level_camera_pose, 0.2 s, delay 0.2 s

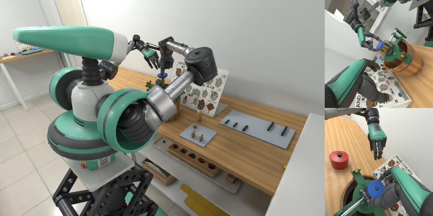R -31 378 1019, -17 98 2, 13 0 99, 36, tips 15 11 124, 15 79 125, 6 45 63, -10 43 56, -22 42 51. L -88 392 1199, 37 93 -3, -50 22 84, 76, tips 16 -1 124, 24 -93 126, 6 -92 125, -10 -40 66, -21 -39 60. Base. Camera 669, -5 52 86, 100 9 0
R492594505483598502513500599036t500500500i500500500m500500500r500500500l500500500 L478598550537593497450522584076t500500500i500500500m500500500r500500500l500500500 B500500500

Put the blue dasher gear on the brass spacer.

R492597505483598502513500599020t499513499i501488498l501499501 L478598550537593497450523584076
